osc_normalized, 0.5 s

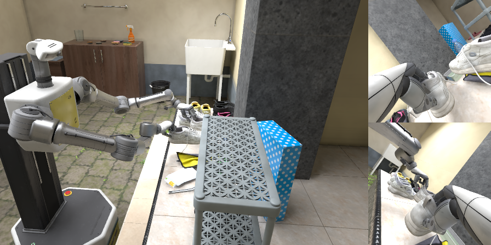R 579 369 162, 36 40 -84, 55 64 54, 14, tips 16 35 134, 25 69 134, 6 62 135, -11 47 60. L 700 587 156, 48 -22 -85, -78 35 -53, 12, tips 15 -32 134, 25 -66 135, 7 -55 134, -11 -46 60. Camera 750 -1083 972, -6 89 -45, 100 7 2

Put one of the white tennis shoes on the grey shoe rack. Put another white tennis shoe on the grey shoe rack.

[-0.039, -0.617, 0.398, 0.016, -0.049, 0.201, 1.00, -0.006, 0.000, 0.000, 0.000, 0.000, 0.000, 0.000, 0.000, 0.000, 0.000, 0.000, 0.000, -0.037, -0.026, 0.304, -0.005, -0.003, -0.072, 1.00, -0.006, -0.001, -0.003, 0.000, 0.000, 0.000, 0.000, -0.006, 0.003, 0.000, 0.000, 0.000]
